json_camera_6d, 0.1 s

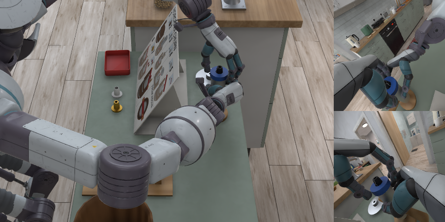R 177 -85 1688, -23 -24 94, 96 -19 18, 41, tips 24 26 153, 30 87 154, 6 88 154. L 174 -129 1647, 0 72 70, -84 -37 39, 65, tips 22 -15 153, 30 -100 155, 6 -100 155. Base. Camera 2013, 0 -72 -70
{"right": {"position": [0.177, -0.085, 1.688], "rotation": [-0.140, -0.951, -0.274, 0.963, -0.195, 0.185], "gripper": 0.041, "thumb": [0.024, 0.026, 0.153], "index": [0.030, 0.087, 0.154], "middle": [0.006, 0.088, 0.154]}, "left": {"position": [0.174, -0.129, 1.647], "rotation": [-0.537, 0.590, -0.603, -0.843, -0.374, 0.386], "gripper": 0.065, "thumb": [0.022, -0.015, 0.153], "index": [0.030, -0.100, 0.155], "middle": [0.006, -0.100, 0.155]}, "base": [0.000, 0.000, 0.000]}

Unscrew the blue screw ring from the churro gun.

{"right": {"position": [0.176, -0.079, 1.695], "rotation": [-0.128, -0.955, -0.269, 0.963, -0.185, 0.197], "gripper": 0.026, "thumb": [0.027, 0.076, 0.133], "index": [0.029, 0.054, 0.142], "middle": [0.007, 0.070, 0.148]}, "left": {"position": [0.176, -0.129, 1.647], "rotation": [-0.760, 0.449, -0.470, -0.650, -0.525, 0.550], "gripper": 0.065, "thumb": [0.021, -0.016, 0.153], "index": [0.030, -0.100, 0.155], "middle": [0.006, -0.101, 0.155]}, "base": [0.000, 0.000, 0.000]}
